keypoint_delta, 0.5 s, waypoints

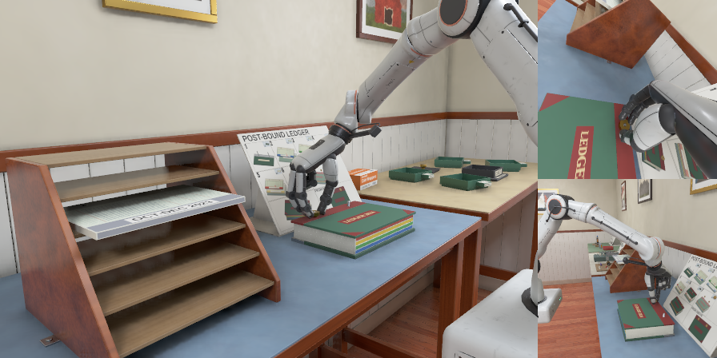R 111 276 1058, 0 100 1, -96 0 -27, 17, tips 17 47 176, 35 84 177, 9 85 178, -14 59 81, -30 59 74. Base. Camera 351, 0 18 98, 100 2 0

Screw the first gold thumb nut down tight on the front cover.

R501501500484500493512500506t510532488i496485494m499484493r499502498l500500499 B500500500
